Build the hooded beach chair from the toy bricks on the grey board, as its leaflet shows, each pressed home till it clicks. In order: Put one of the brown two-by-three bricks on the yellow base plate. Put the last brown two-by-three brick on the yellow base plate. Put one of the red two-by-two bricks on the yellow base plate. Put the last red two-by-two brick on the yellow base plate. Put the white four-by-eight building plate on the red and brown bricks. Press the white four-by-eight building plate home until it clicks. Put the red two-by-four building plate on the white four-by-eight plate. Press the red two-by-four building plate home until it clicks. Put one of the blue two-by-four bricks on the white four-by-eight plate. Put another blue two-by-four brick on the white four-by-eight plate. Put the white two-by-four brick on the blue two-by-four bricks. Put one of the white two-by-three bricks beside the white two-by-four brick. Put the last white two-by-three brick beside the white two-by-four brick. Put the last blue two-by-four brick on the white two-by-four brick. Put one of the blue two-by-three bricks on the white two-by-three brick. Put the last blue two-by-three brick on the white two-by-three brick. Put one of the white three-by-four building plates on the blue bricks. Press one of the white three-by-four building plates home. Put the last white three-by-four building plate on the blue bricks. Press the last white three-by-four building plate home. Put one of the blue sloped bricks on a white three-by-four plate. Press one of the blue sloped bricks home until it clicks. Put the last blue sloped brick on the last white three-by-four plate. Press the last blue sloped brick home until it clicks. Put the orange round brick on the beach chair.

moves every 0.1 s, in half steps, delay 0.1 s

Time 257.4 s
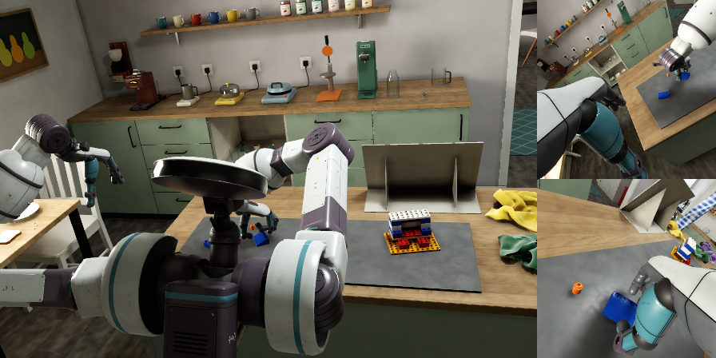C525 R459734630500600500597500526034t523521637i524595639m509555593e521632570 L356643572500600500471500404119t521514652i530370654m506370654e277659492

R500524500
R500520500t501501499i500499499
R500514500t501502499i500498500
R500510500t500504499i500496500m500500498
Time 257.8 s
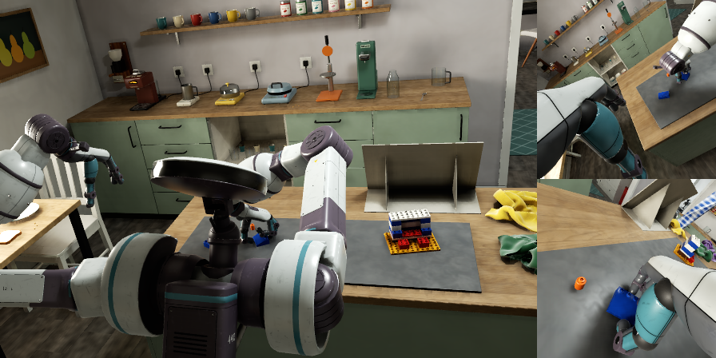C525 R459739630500600500597500526033t524522637i524595638m509555593e520634570 L356643571500600500471500404119t521514652i530370654m506370654e277659492

Rt500503497i501497497m500499500
Rt500503497i501496497m500500501
Ri501497498m500500501
Rt500502499i500496500
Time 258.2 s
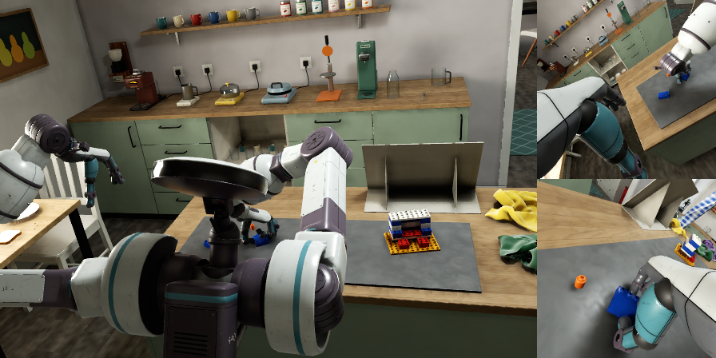C525 R459740630500600500597500526026t524526634i525591635m509554593e520635571 L356643572500600500471500404119t521514652i530370654m506370654e277659492

R500500500i500499500
Rt500501501i500496499m500500499
Rt501508499i502490496m500500496
Rt501515497i503484494
